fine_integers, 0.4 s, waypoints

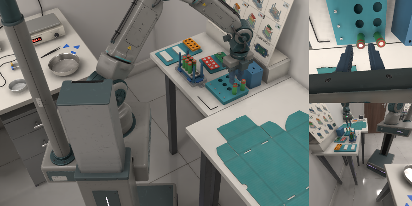R 296 -465 896, 0 0 -100, 50 -86 0, 28. Base. Camera -835 -232 1899, 71 6 -70, 2 -100 -6
29612,-46544,89641,-30297,-8181,49,2795,0,0,0

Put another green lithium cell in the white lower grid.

29597,-46536,86899,-30315,-8291,78,2795,0,-3,4
